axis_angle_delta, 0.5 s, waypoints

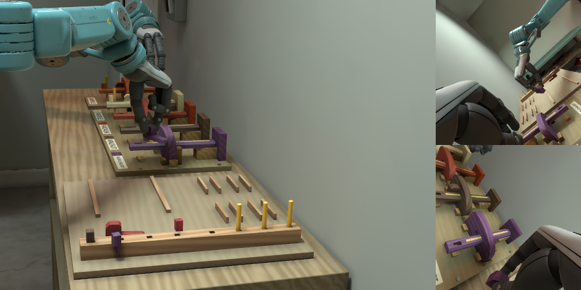R 459 -241 113, 2 0 -100, 90 43 1, 4, tips 15 32 125, 16 57 126, 7 44 64. L 519 29 164, 4 -53 -85, -6 85 -53, 5, tips 16 -37 125, 21 -56 125, 4 -57 125. Base. Camera 220 -1396 424, 30 91 -28, 95 -30 4

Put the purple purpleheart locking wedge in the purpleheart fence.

right position: -0.5 7.0 0.0; rotation: 0.00 0.00 1.00 40.2; gripper: 0.0; thumb: 0.0 0.9 -0.2; index: 0.1 -0.9 -0.2; middle: 0.0 0.0 0.0
left position: 0.0 0.0 0.0; gripper: 0.6; thumb: 0.0 0.0 0.0; index: 0.0 0.0 0.0; middle: 0.0 0.0 0.0
